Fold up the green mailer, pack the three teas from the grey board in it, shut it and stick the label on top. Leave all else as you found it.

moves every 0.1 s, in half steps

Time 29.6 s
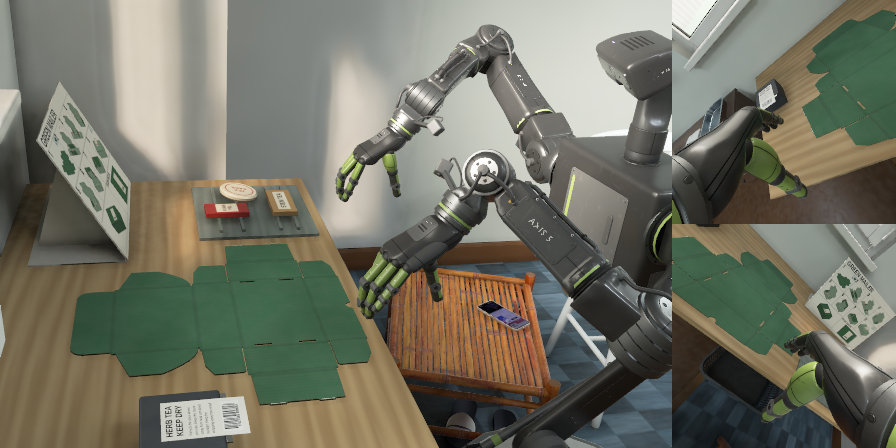C525 R528645601499600500406499467096t515488623i521606624m504606625r487607622l472604602e593581672 L535637482500600500594500533096t515512623i521394624m504394625r487393622l472396602e611622445

R502498500 L502498500
R502494500 L502494500
R502484498e500486500 L502484498e500486500
R502470498e500470500 L502470498e502472498
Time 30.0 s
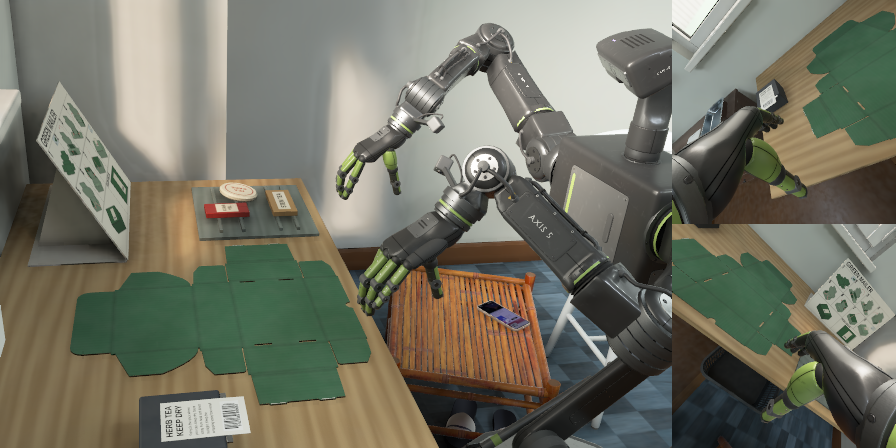C525 R528643601499600500406500467096t515488623i521606624m504606625r487607622l472604602e593580672 L535635482500600500594500533096t515512623i521394624m504394625r487393622l472396602e611621445

R502458498e500460500 L502458498e500460500
R502450500e502458500 L502450498e498456502
R502446500e504456501 L502448500e498454502
R502452500e502458500 L504454501e500458500
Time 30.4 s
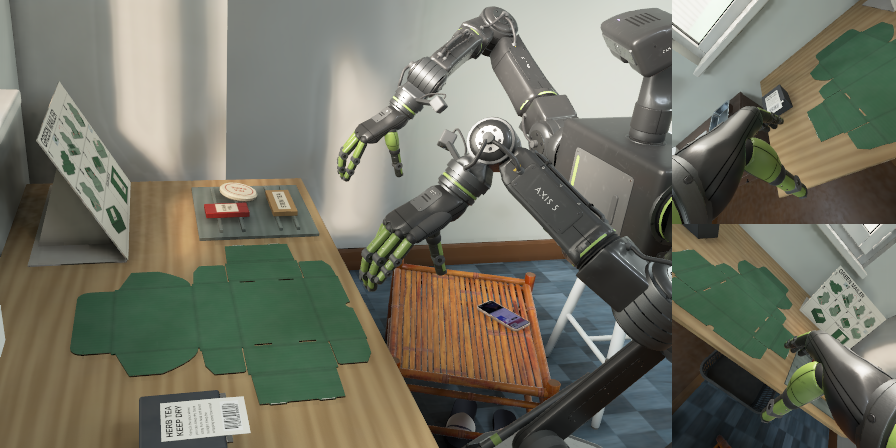C525 R528634601499600500406499467096t515488623i521606624m504606625r487607622l472604602e593571672 L535626482500600500594500533096t515512623i521394624m504394625r487393622l472396602e611612445

R502456498e500460500 L504458501e500460500
R502462498e498462500 L502460498e500462500
R502460498e500460500 L502460498e500462500
R504458501e500460500 L502458500e500460500
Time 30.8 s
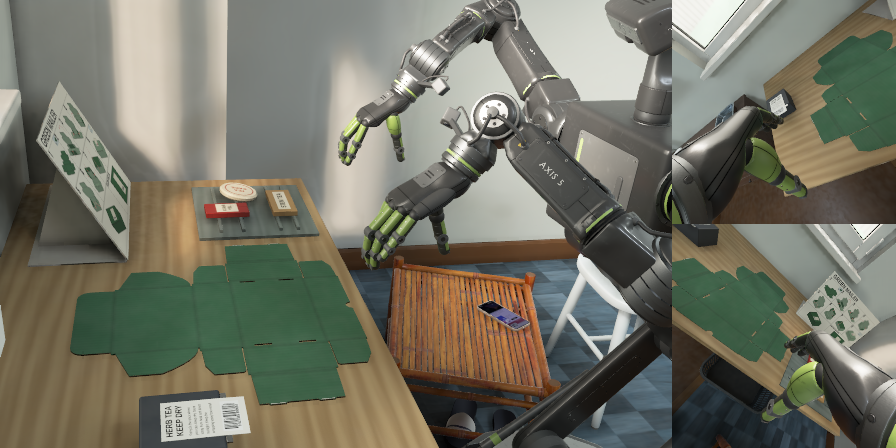C525 R528624601499600500406500467096t515488623i521606624m504606625r487607622l472604602e593562672 L535616482500600500594500533096t515512623i521394624m504394625r487393622l472396602e611603445

R504454501e500458500 L502456500e500458500
R502456498e500456500 L504454501e500458500
R502456498e498458500 L504456499e500458500
R502456500e500458500 L502458498e500458500
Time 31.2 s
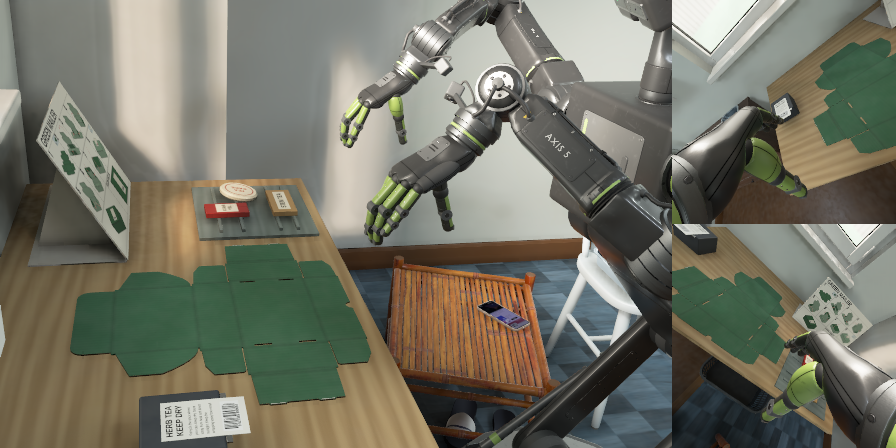C525 R528615601499600500406500467096t515488623i521606624m504606625r487607622l472604602e593553672 L535607482500600500594500533096t515512623i521394624m504394625r487393622l472396602e611594445

R502458500e500458500 L502458498e500460500
R502464498e496460499 L502464498e502462498
R504476499e494468499 L502478500e502472498
hold
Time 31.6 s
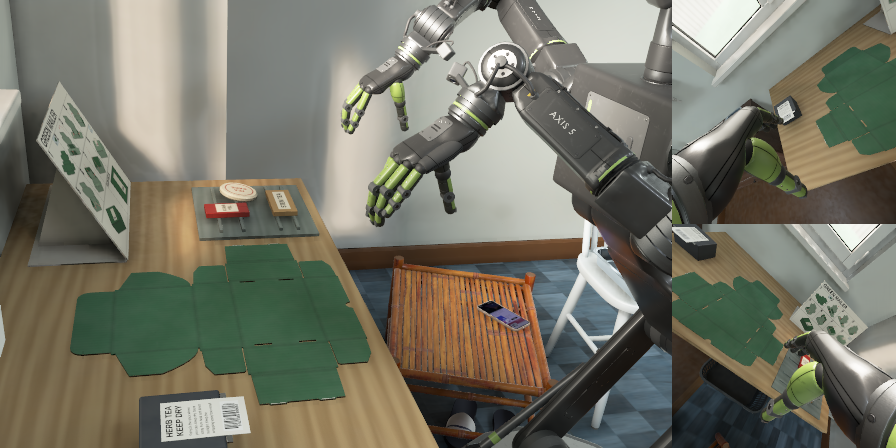C525 R528609601499600500406500467096t515488623i521606624m504606625r487607622l472604602e593545672 L535601482500600500594500533096t515512623i521394624m504394625r487393622l472396602e611586445

L502498498
hold
hold
hold
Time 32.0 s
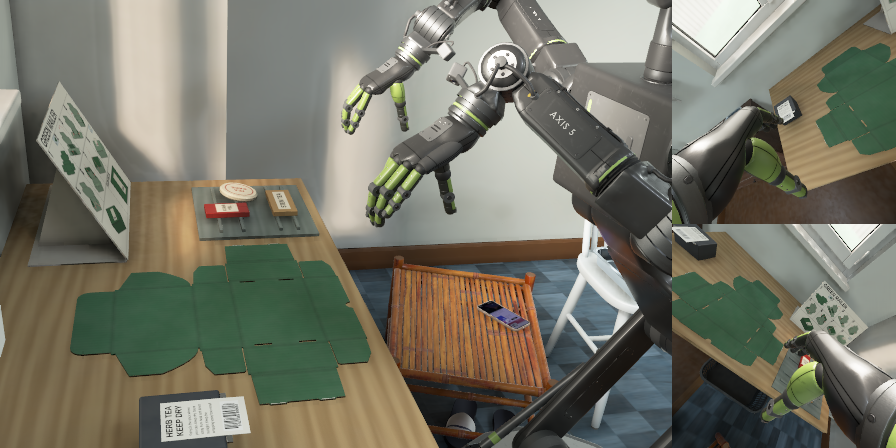C525 R528609601499600500406500467096t515488623i521606624m504606625r487607622l472604602e593545672 L535601482500600500594500533096t515512623i521394624m504394625r487393622l472396602e611586445

B501499500
B509496497
R500498500 B520490494
B532484490
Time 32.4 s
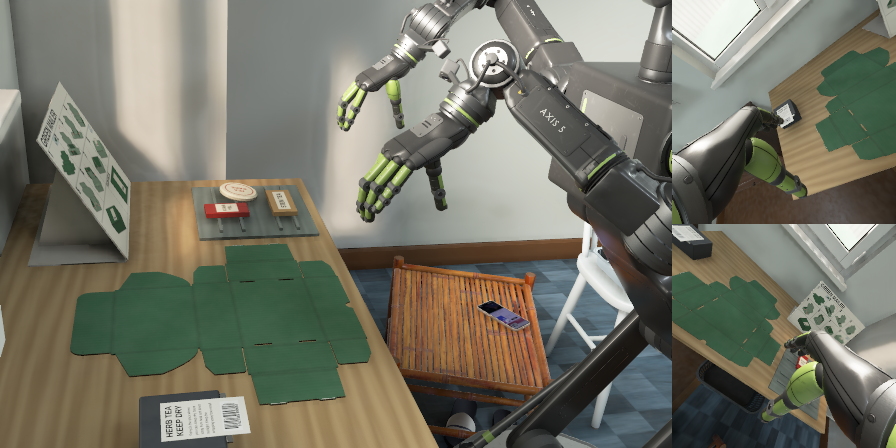C525 R524608603499600500405499468096t515488623i521606624m504606625r487607622l472604602e589544673 L530600484499600501595500532096t515512623i521394624m504394625r487393622l472396602e606586445

B542479487
B549476485
B552474484
B551475484
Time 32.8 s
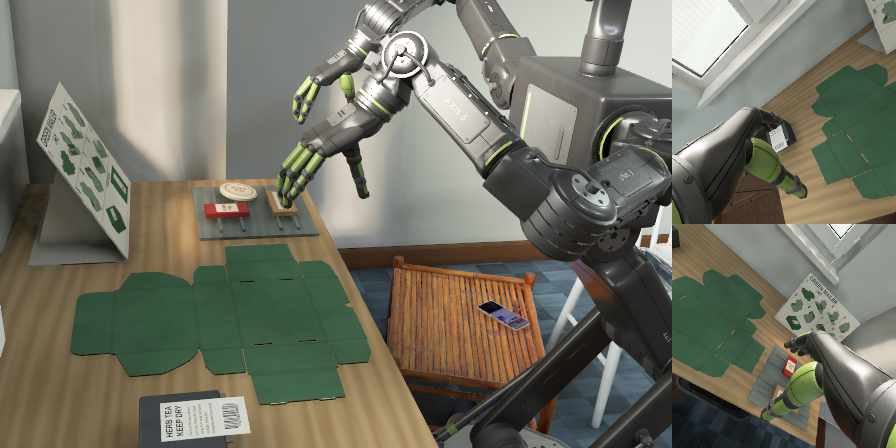C525 R500609612500600500404500472096t515488623i521606624m504606625r487607622l472604602e572544679 L500601493500600500596500527096t515512623i521394624m504394625r487393622l472396602e579586451

B546478486
B538481489
B528486492
B516492495
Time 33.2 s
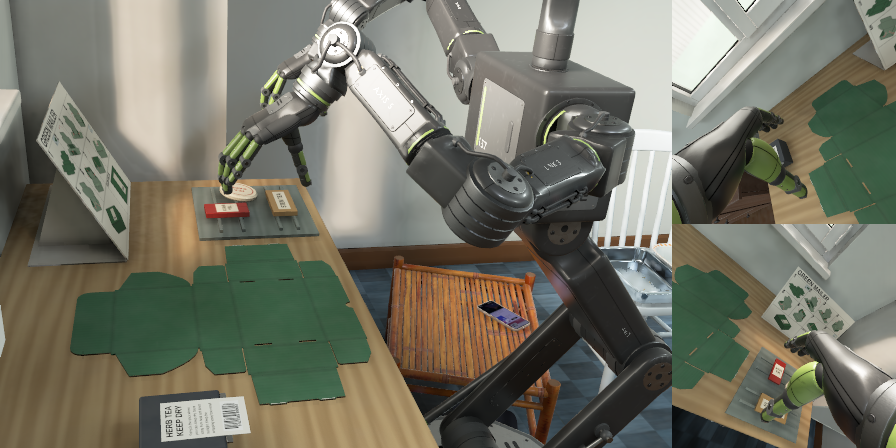C525 R485609619500600500403500475096t515488623i521606624m504606625r487607622l472604602e558545684 L481601501500600500597500524096t515512623i521394624m504394625r487393622l472396602e556586455

hold
hold
hold
hold
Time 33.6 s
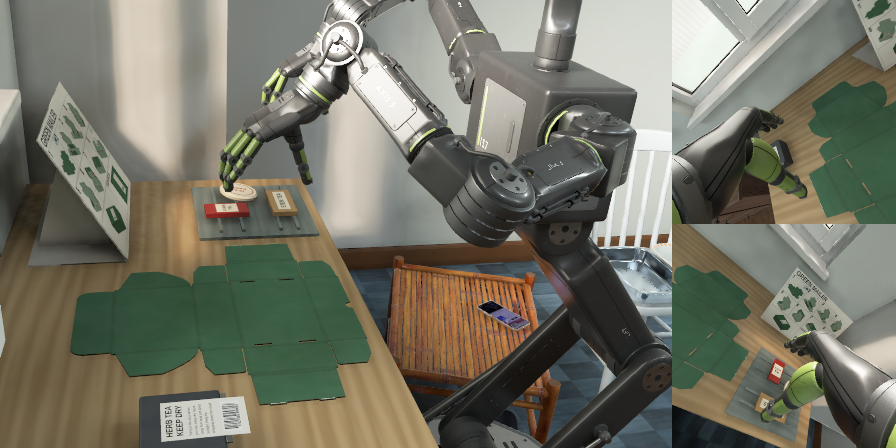C525 R487608619499600500403499475096t515488623i521606624m504606625r487607622l472604602e557545684 L483600500500600500597500524096t515512623i521394624m504394625r487393622l472396602e555586456

hold
hold
L502498500
hold
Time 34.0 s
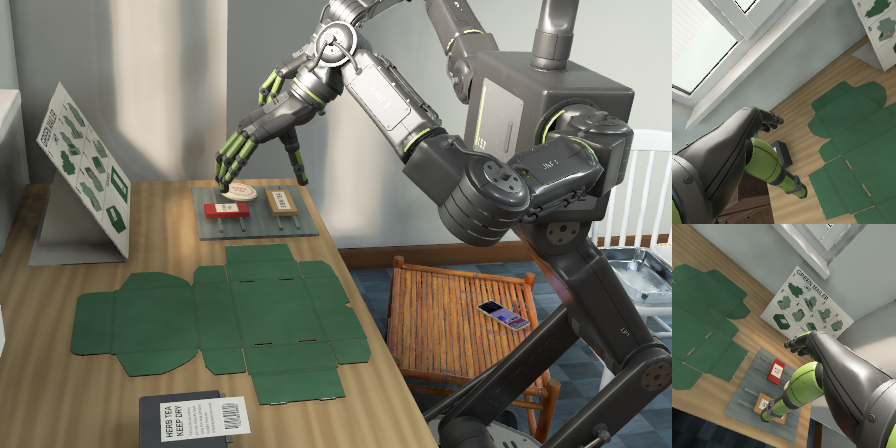C525 R485609619500600500403500476096t515488623i521606624m504606625r487607622l472604602e556544684 L481601501500600500597500524096t515512623i521394624m504394625r487393622l472396602e554586456

hold
hold
hold
Li498500500m500512501r500507501l500501500
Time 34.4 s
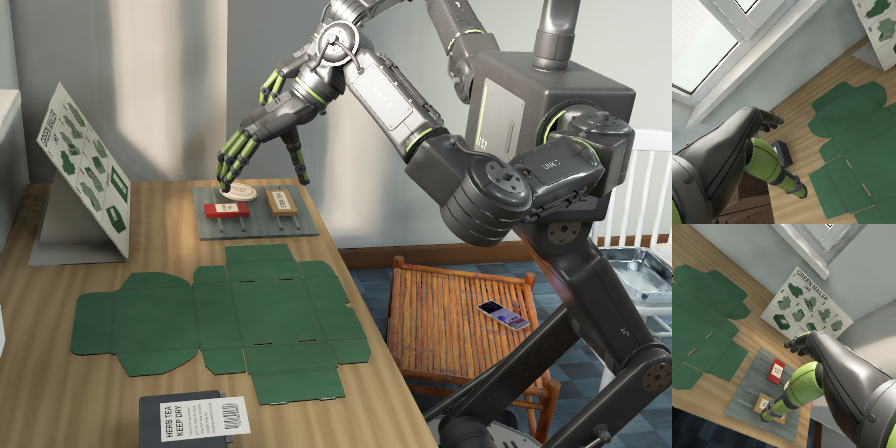C525 R485609619499600500403500476096t515488623i521606624m504606625r487607622l472604602e556545684 L482601501500600500597500524096t515512623i521394624m504394625r487393622l472396602e554586456

Li496500500m500543488r500533498l502518507
Li495500500m501558464r502561474l505549500
Lm502544455r502555453l507562474
Li498500500m502520465r504531452l505544455
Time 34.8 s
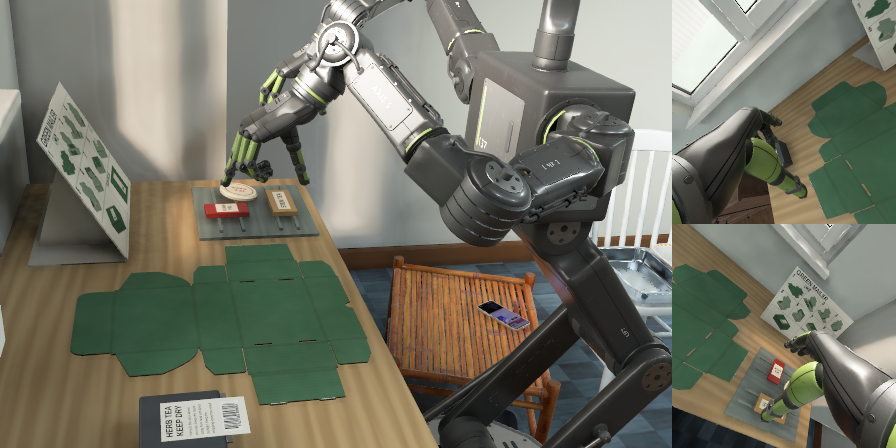C525 R485609619499600500403500476096t515488623i521606624m504606625r487607622l472604602e556545684 L482601501500600500597500524074t515512623i516395624m505451593r489453597l475446602e554586456

Lm501505485r502506472l503515461
Lm500502493r500501488l501500480
Lm500500495r500500495
Rm500499500 Lr500500497l501500496
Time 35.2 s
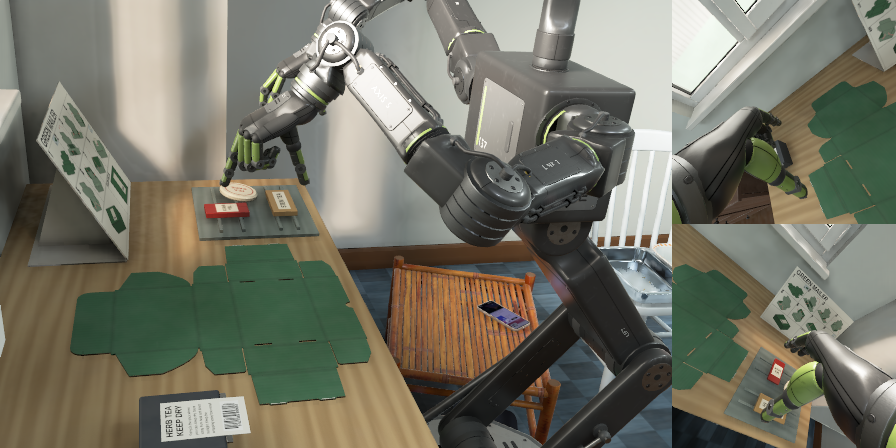C525 R485609619499600500403500476096t515488623i521606624m504606625r487607622l472604602e556545684 L482601501500600500597500524072t515512623i515395624m506456575r490460567l479461561e554586456

Ri498500500m500488501r500494501l500499500 Ll500500498
Ri496500500m500457488r500467498l502482507
Ri495500500m502442464r502438474l505451500
Rm502456455r502445453l507438474
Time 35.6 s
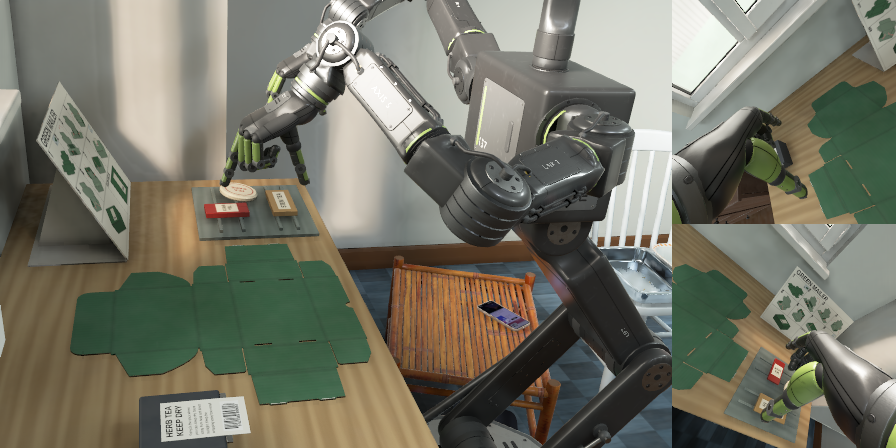C525 R485609619499600500403500476076t515488623i517605624m505553602r487556609l474569608e556545684 L482601501500600500597500524072t515512623i515395624m506456574r490460566l479461560e554586456

Ri498500500m502480465r503469452l505456455
Rl503484459
Rm500498493r500499491l500499480
Rm500500496r500500498
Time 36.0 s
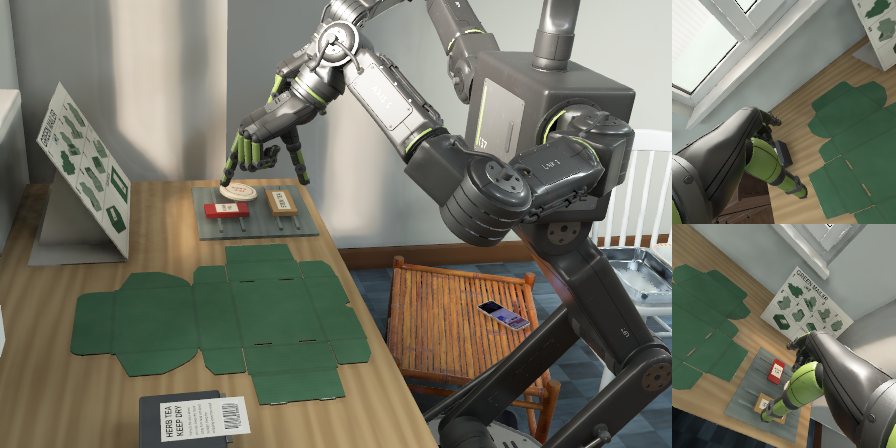C525 R485609619499600500403500476072t515488623i516605624m506543577r490539570l478539562e556545684 L482601501500600500597500524072t515512623i515395624m506456574r490460566l479461560e554586456

R502498500r501500498l501500498
R499496504
R492494513498502502500r500500498
R486492524497502504500r500500498
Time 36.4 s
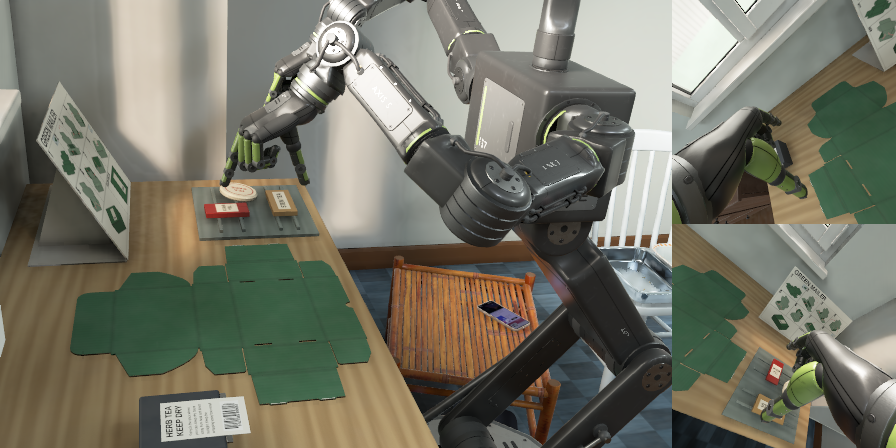C525 R484609621499600499403499476072t515488623i516605624m506544575r490539568l479538560e557546685 L482601501500600500597500524072t515512623i515395624m506456574r490460566l479461560e554586456

R480490535497502504500
R472490546495502503500
R468496555493504505500r500501499e509554530
R467502561493504505500e508566532
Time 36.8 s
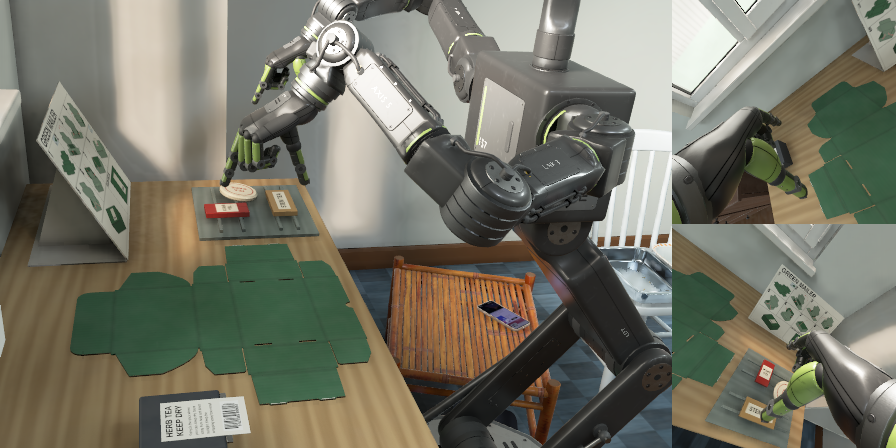C525 R477607632496600495402495479072t515488623i516605624m506544575r490540567l479538560e559554691 L482601501500600500597500524072t515512623i515395624m506456574r490460566l479461560e554586456

R466508565493502503500e505572529
R465520569494498501500e503578527
R466532565492496501500e498588522
R465548557492494501500e491594515
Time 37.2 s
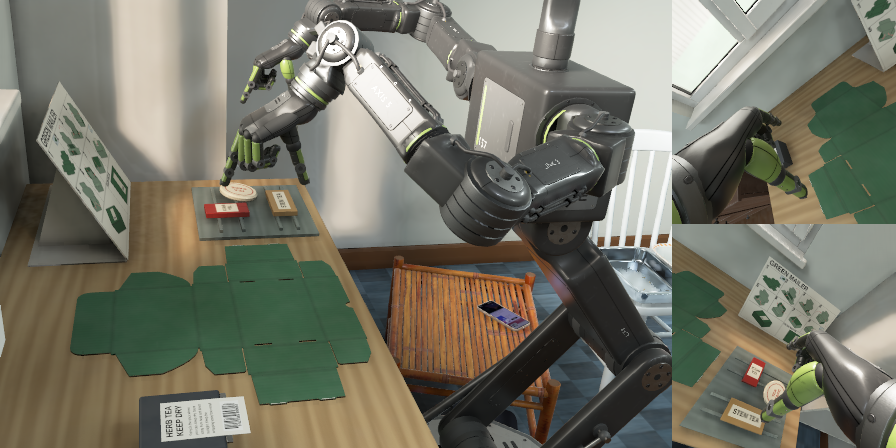C525 R469613646495599489403493477072t515488623i516605624m506544575r490540567l479538560e560572697 L482601501500600500597500524072t515512623i515395624m506456574r490460566l479461560e554586456

R466562545492490499500e481600507
R467574527492484497500e472602497
R466584506492478497500e462606483
R467590482492474497500e454602472
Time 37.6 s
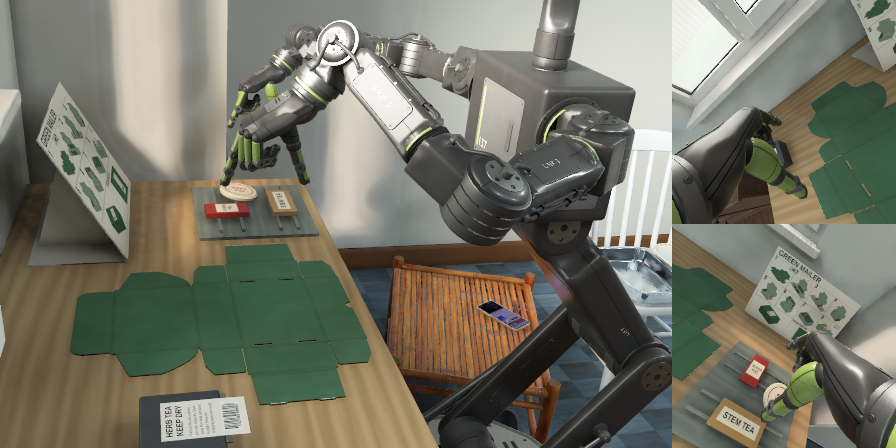C525 R461630651500598482407494465072t515488623i516605624m506544575r490540567l479538560e554594696 L482601501500600500597500524072t515512623i515395624m506456574r490460566l479461560e554586456

R467592458494468499500e448594460 L502500498
R467590433494462501500e440586449
R466582415496460501500e434574437
R470574397497456504500e430562428
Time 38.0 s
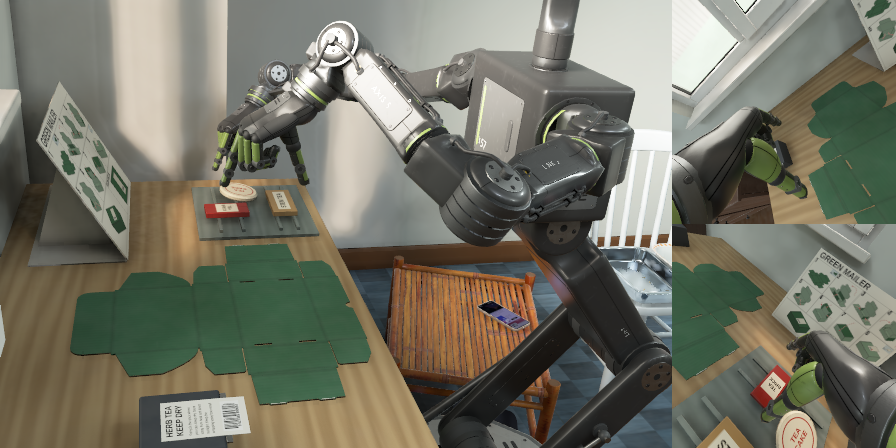C525 R454648638506597478418493444072t515488623i516605624m506544575r490540567l479538560e541613685 L481601501500600500597500524072t515512623i515395624m506456574r490460566l479461560e554586456

R474562384499452508500e431550423
R479550376500452510500e433538419
R484538373502452511500e436528415
R490526376502454513500e438516416
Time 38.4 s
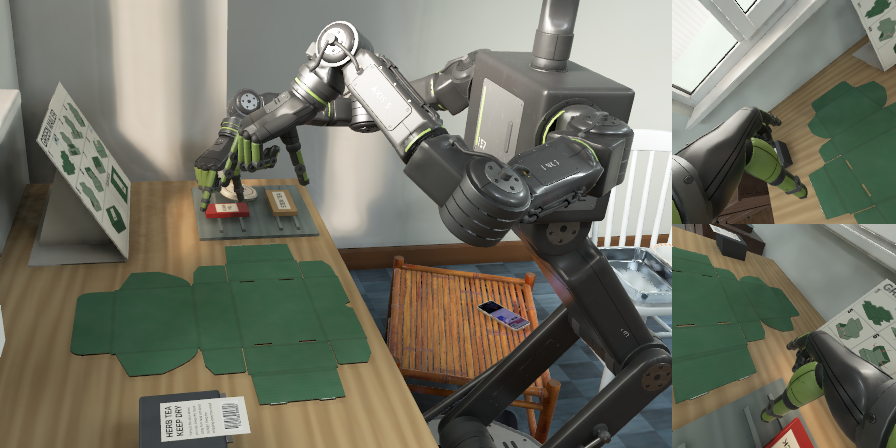C525 R449660612508598481444489418072t515488623i516605624m506544575r490540567l479538560e527621668 L481601501500600500597500524072t515512623i515395624m506456574r490460566l479461560e554586456

R494516383502456513500e447506419
R497508394503458515500e453498422
R499502404503462515500e460496428
R502498419504468513500e469492437
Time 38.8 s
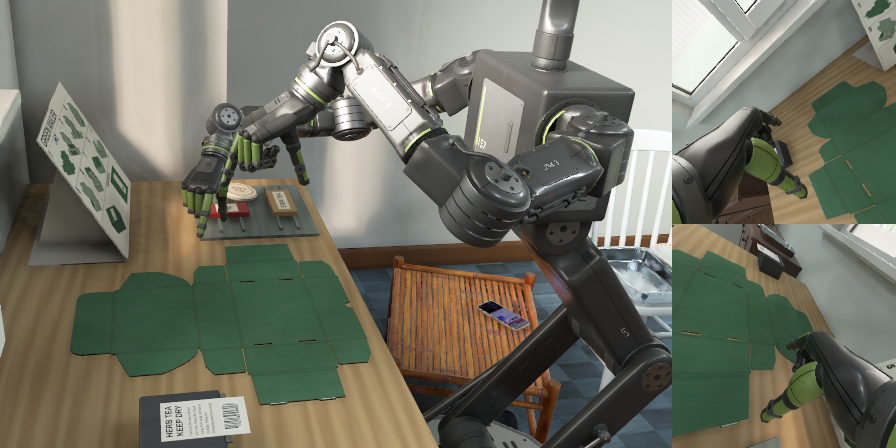C525 R447663587504599486477487404072t515488623i516606624m506544575r490540567l479538560e516622651 L481601501500600500597500524072t515512623i515395624m506456574r490460566l479461560e554586456

R504496434502474511500e475490449
R504494446503478509500
R505494462501484506500
R504494478501490504500
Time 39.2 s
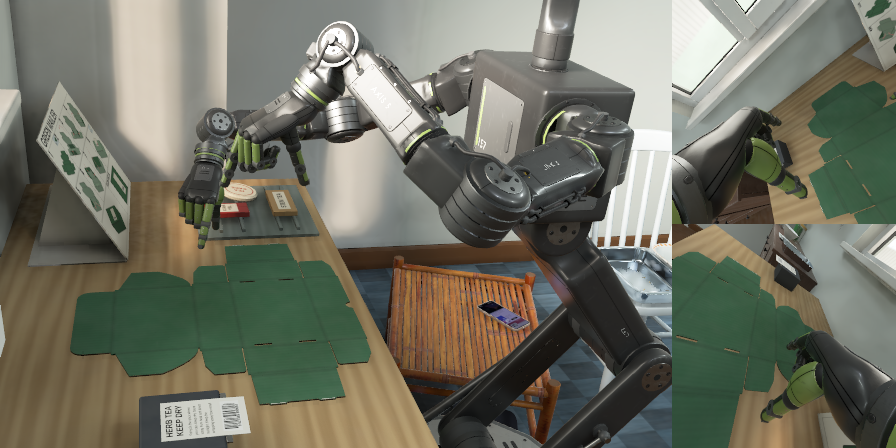C525 R447663577500599488491488401072t515488623i516606624m506544575r490540567l479538560e512620642 L482601500500600500597500524072t515512623i515395624m506456574r490460566l479461560e554586456

R502496490
hold
hold
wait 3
R504496503
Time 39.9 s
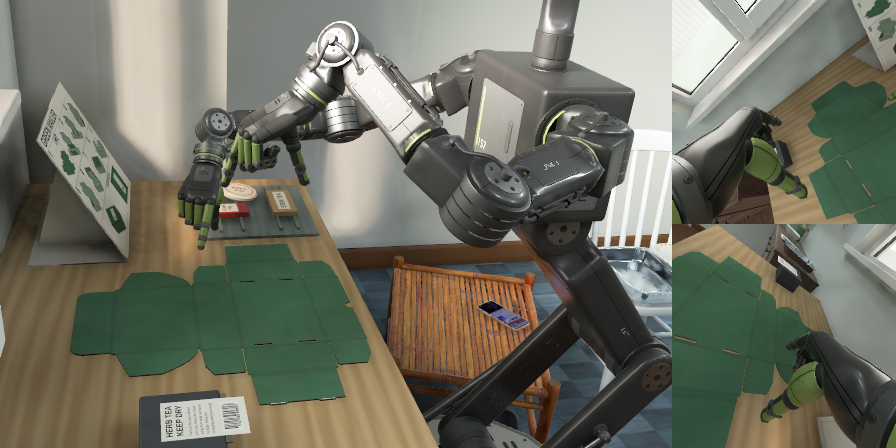C525 R447663576500599488493488401072t515488623i516606624m506544575r490540567l479538560e511620641 L482601501500600500597500524072t515512623i515395624m506456574r490460566l479461560e554586456

hold
R504496501
hold
hold
R502502500t500508502i500493502 L498526498500514502500t500492502i500507502
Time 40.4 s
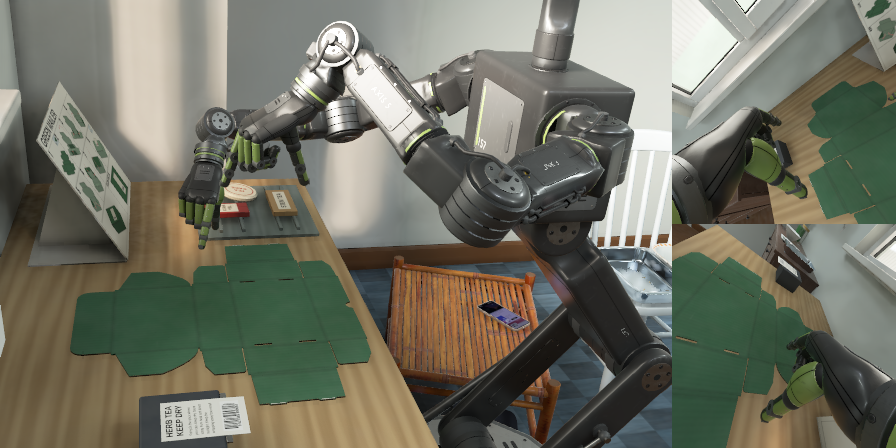C525 R448663576500599488493488401072t515488623i516606624m506544575r490540567l479538560e512620641 L482601501500600500597500524072t515512623i515395624m506456574r490460566l479461560e554586456

R502508500t500512501i500489501 L493556495502528502500t500488501i500511501
R502512500t500511501i500488501 L492570490502534502500t500489501i500512501
R502510500500500502500t500510498i500488495 L492568490501534504500t500490498i500512495
R502510498t500509493i500488488 L491568492501534504500t500491493i500512488
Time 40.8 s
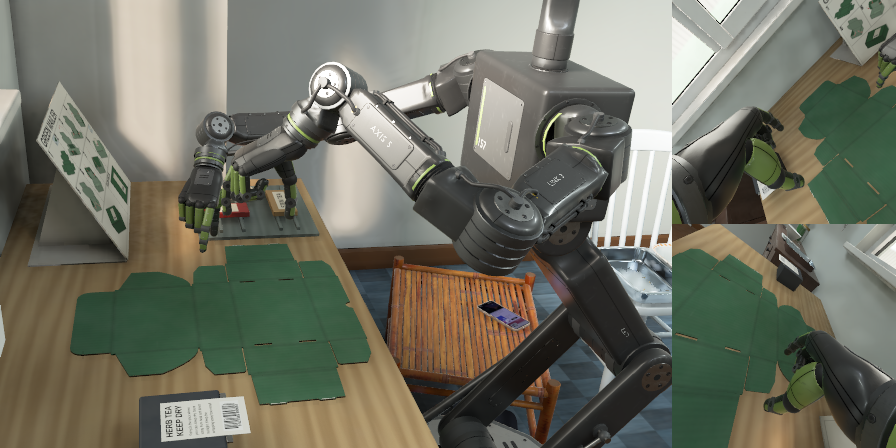C525 R447665576499599488493488401051t515501624i516591625m506544575r490540567l479538560e512621641 L479615499498600501600502501051t515499624i516409625m506456574r490460566l479461560e560595452

R504510501t500512486i500487483 L491566494501532504500t500488486i501513483
R504510501t500511484i500492487 L491566492501532504500t500489484i500508487
R502510500t500505491 L491566492501532504500t500495491
R502510500i500501500 L489568492501534504500i499499500
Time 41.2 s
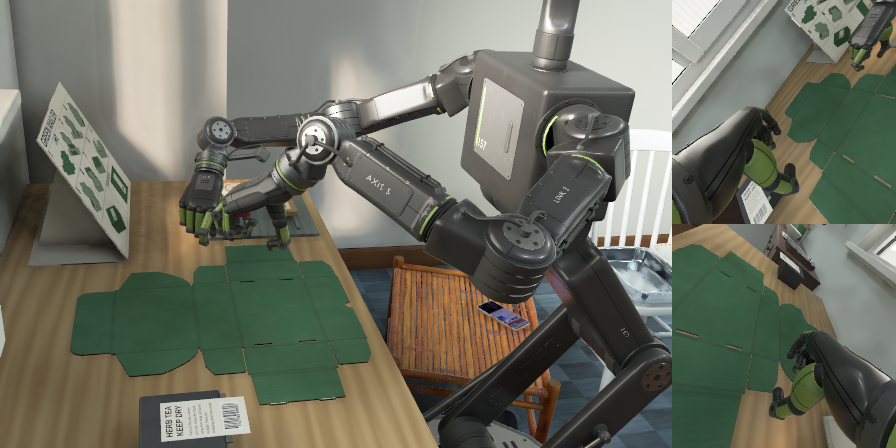C525 R447668576499599488493488401031t516515609i516577608m506544575r490540567l479538560e512622640 L477630497496600503597504477031t516485609i516423608m506456574r490460566l479461560e564603450

R502510500t500505499i500496499m500500498r500500498l500501498 L489568492503534505500t500495499i500504499m500500499r500500498l500500499
R502510500t500503498i500499500m500500499r500500499l500501499 L491566494503532505500t500497498i500501500m500501500r500500499l501500500
R502510500t500504500i501496498m500500499 L491566494501532504500t500496500i501504498m500500499l500500499
R502510500t501499499i500502500m500500501r500500501l500500501 L491566494499534504500t501500499i500498500m500500501r500500501l500500501e494522511
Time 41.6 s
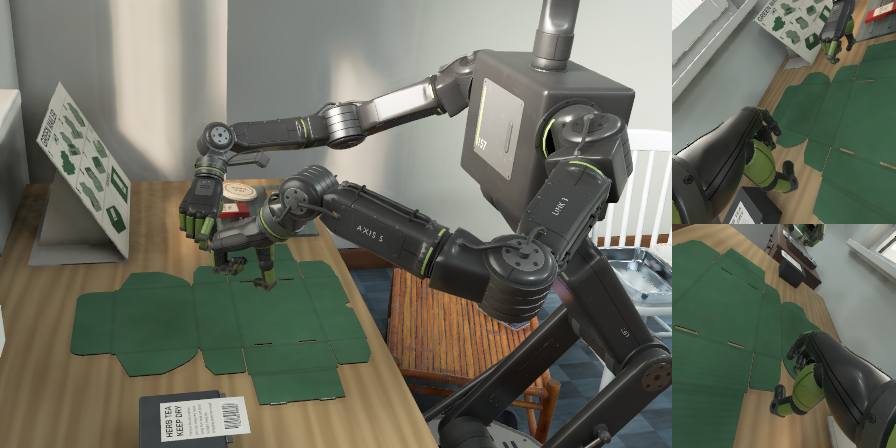C525 R447671576499599488493488401027t515518608i516575607m506544574r490540565l479539559e513623639 L474645496495600505588507454027t516482608i516425607m506457574r490460565l479461559e566610451

R502510500 L489566492501534504500
R502510502 L489566492501532504500t500501499
R502510502t500500499 L491566494501532504500
R504510501 L491566494501534504500
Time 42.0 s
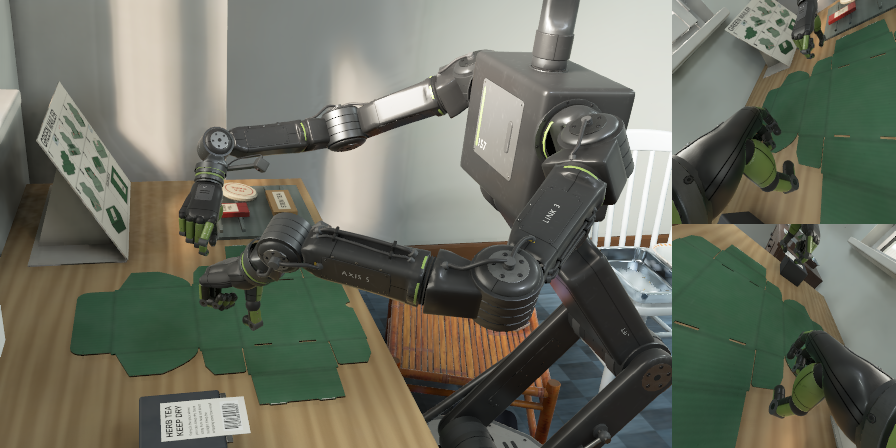C525 R447673576499599488493488401029t516517607i516577607m506544574r490540566l479539560e513624639 L471660494494599508574510433028t516483607i516423607m506456574r490460566l478461560e564615455

R504510501 L489566492499534504500
R502510500 L489566492499534504500
R502510500 L491562492499530504500
L494536497500518502500
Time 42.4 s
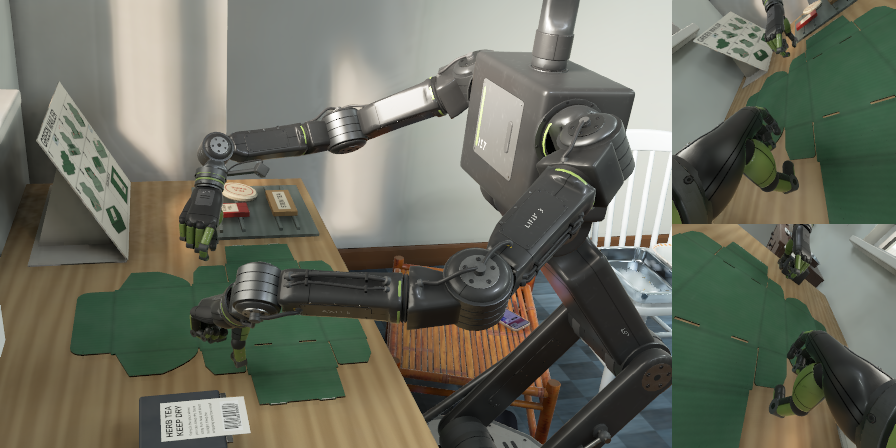C525 R447676576499599488493488401028t516517606i516577607m506544574r490540566l479539560e513625638 L469675493494599510555512418028t516483607i516423608m506456574r490460566l478461560e557621464

L500510500
L502498500500502502500
hold
R502498500
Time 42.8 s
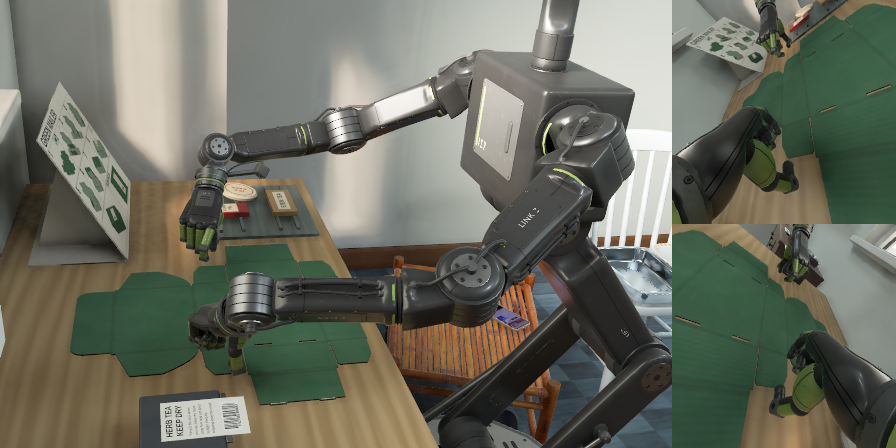C525 R448676576499599488493488401028t516517606i516577607m506544574r490540566l479539560e513625638 L468676493493599511552513416028t516483607i516423608m506456574r490460566l478461560e556621466

L502496500
hold
R504506503 L503508505
R505522507 L506528511
R505532507 L508536514
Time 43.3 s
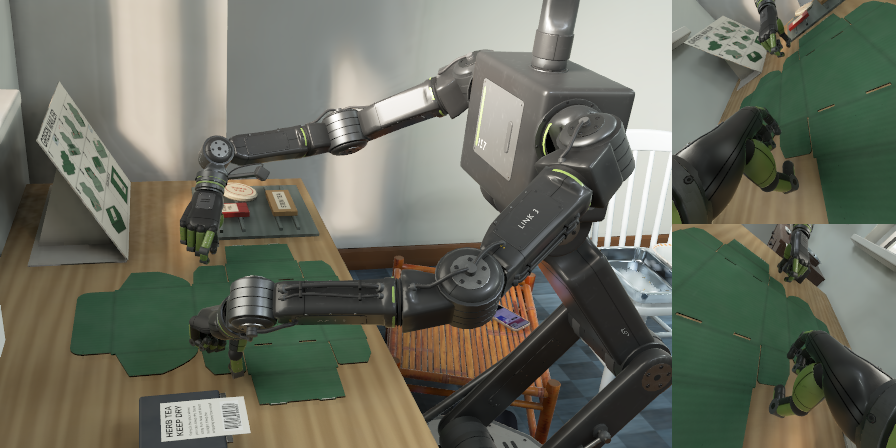C525 R448679576499599488493488401028t516517606i516577607m506544574r490540566l479539560e514626638 L469679494493599511553513416028t516483607i516423608m506456574r490460566l478461560e556623467

R504526503 L506528509
R504518501 L504518503
R502512500 L502512500
R502506500 L502504500
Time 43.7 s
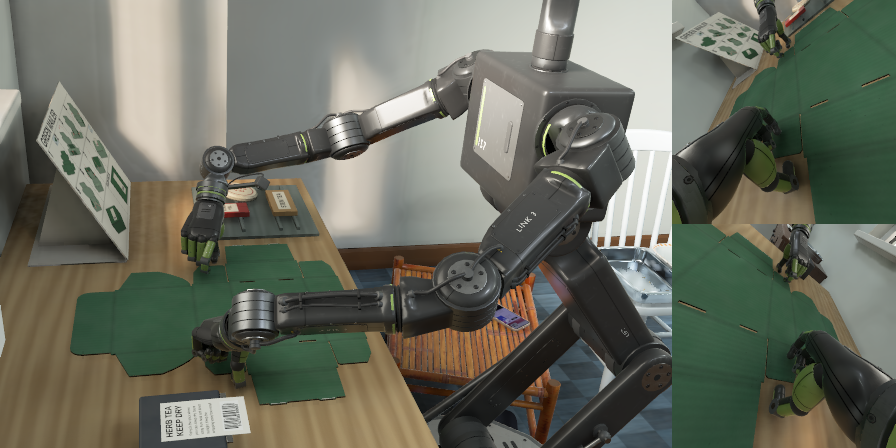C525 R448684577499599488493488401028t516517606i516577607m506544574r490540566l479539560e514627636 L469684495493599511553513416028t516483607i516423608m506456574r490460566l478461560e556625468

L502504500
hold
Lt499501500
Rt500499500
R503500496 L501504506
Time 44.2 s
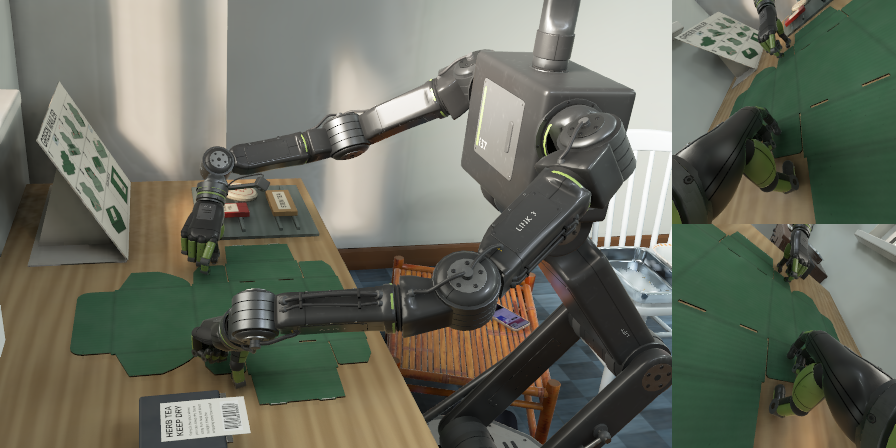C525 R448684577499599488493488401028t516517606i516577607m506544574r490540566l479539560e514627636 L469684495493599510553512416028t516483607i516423608m506456574r490460566l478461560e555625469

R504500489 L500502512
R507500483 L498502520
R508500479 L498502522t501500500
R507500483 L499502518
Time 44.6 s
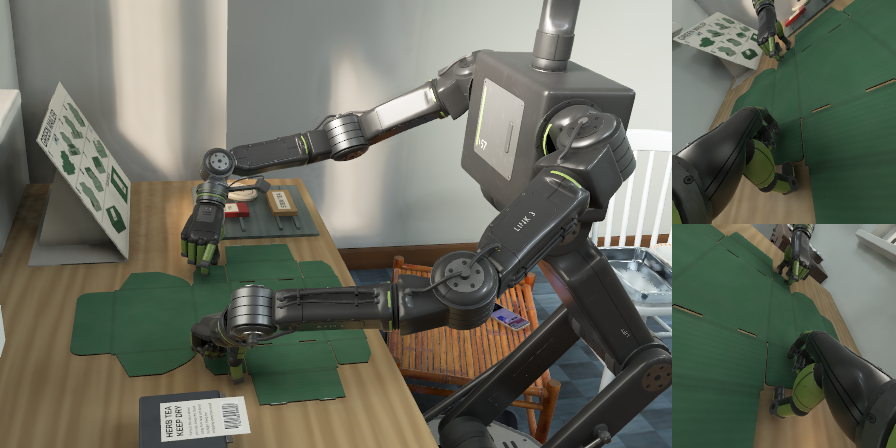C525 R448684574499599488493488401029t516516607i516577608m506544574r490540566l479539560e514628635 L468684497493599510553512416029t515484607i516423608m506456574r490460566l478461560e555625470

L501502514
R506490489e498494502 L501492514
R506472487t501502500 L501472514
R507454483t501503499 L498454520t503497499e498480487
